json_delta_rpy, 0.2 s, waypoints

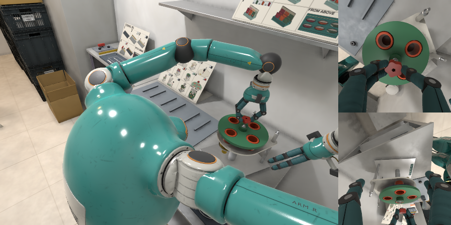R 396 -342 252, 13 41 -90, -95 32 1, 126, tips 0 -75 146, 12 74 147, -12 74 147. L 441 -142 271, -1 1 -100, 63 -78 -1, 26, tips 0 21 145, 12 -21 146, -12 -23 147. Base. Camera -195 -372 748, 53 58 -62, 76 -65 4

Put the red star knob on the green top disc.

{"right": {"position": {"x": 0.1, "y": 0.9, "z": 0.4}, "thumb": {"thumb_x": 0.0, "thumb_y": 0.1, "thumb_z": 0.0}, "index": {"index_x": 0.0, "index_y": -0.8, "index_z": -0.1}, "middle": {"middle_x": 0.0, "middle_y": -0.1, "middle_z": 0.1}}, "left": {"position": {"x": 2.3, "y": -0.5, "z": -9.7}, "rotation": {"roll": -0.3, "pitch": -0.5, "yaw": 0.3}, "grip": 0.09, "thumb": {"thumb_x": 0.0, "thumb_y": -27.5, "thumb_z": -13.0}, "index": {"index_x": 0.0, "index_y": 20.5, "index_z": -8.0}, "middle": {"middle_x": 0.0, "middle_y": 25.5, "middle_z": -10.5}}, "base": {"forward": -0.1, "left": -0.2, "turn_left": 0.0}}
